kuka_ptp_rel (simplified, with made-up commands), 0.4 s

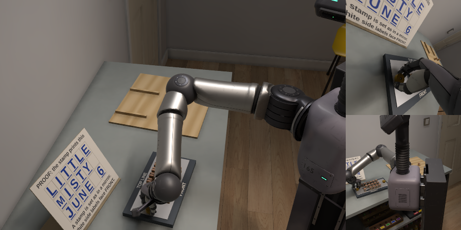R joints 97 59 64 108 -109 -103 154, 428 -300 34, 0 0 -100, -26 -96 0, 19, tips 11 23 104, 20 54 105, 5 55 104, -8 34 49. Torso joints 791. Base. Camera 857 315 935, -51 -61 -61, -77 64 0

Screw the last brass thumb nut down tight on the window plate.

PTP_REL {A1 0.31, A2 0.37, A3 -0.47, A4 0.84, A5 -1.13, A6 0.64, A7 -1.65}
GRIP(21.2)
SET_thumb({thumb_x -2.5, thumb_y -14.0, thumb_z 3.1})
SET_index({index_x 1.7, index_y 7.9, index_z 1.9})
SET_middle({middle_x 0.1, middle_y 5.5, middle_z 1.6})
SET_ring({ring_x 0.0, ring_y 0.0, ring_z 1.0})
